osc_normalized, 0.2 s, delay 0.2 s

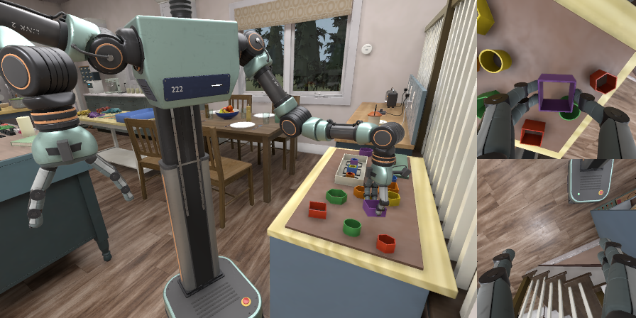R 364 -369 308, 0 0 -100, 0 100 0, 126, tips 0 -75 146, 12 74 147, -12 74 147. L 535 385 92, 0 0 -100, 73 -68 0, 47, tips 0 32 145, 12 -32 147, -12 -32 147. Base. Camera 849 -337 534, -78 51 -36, 56 83 -5

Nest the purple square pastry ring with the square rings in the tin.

[-0.001, 0.003, 0.001, 0.000, 0.000, 0.000, -1.00, 0.000, 0.000, 0.000, 0.000, 0.000, 0.000, 0.000, 0.000, 0.000, -0.194, 0.232, 0.000, 0.004, -0.004, -0.057, 0.49, 0.000, 0.000, 0.000, 0.000, 0.000, 0.000, 0.000, 0.000, 0.000, 0.000, 0.000, 0.000]
